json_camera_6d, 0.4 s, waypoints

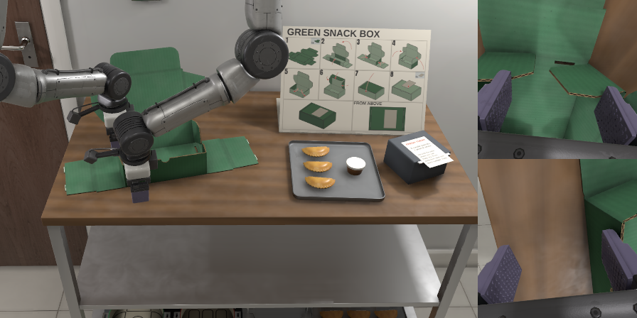R -242 54 1313, -9 63 77, -24 -76 60, 87. L -309 -51 1405, -3 77 63, -24 -62 74, 89. Base. Camera 903, 2 -79 -61
{"right": {"position": [-0.242, 0.054, 1.313], "rotation": [-0.967, 0.134, -0.217, -0.240, -0.765, 0.598], "gripper": 0.087}, "left": {"position": [-0.309, -0.051, 1.405], "rotation": [-0.969, 0.130, -0.209, -0.244, -0.621, 0.745], "gripper": 0.089}, "base": [0.000, 0.000, 0.000]}

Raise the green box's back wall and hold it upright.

{"right": {"position": [-0.243, 0.054, 1.316], "rotation": [-0.968, 0.134, -0.214, -0.238, -0.766, 0.598], "gripper": 0.088}, "left": {"position": [-0.305, -0.028, 1.395], "rotation": [-0.969, 0.129, -0.209, -0.244, -0.600, 0.762], "gripper": 0.088}, "base": [0.000, 0.000, 0.000]}
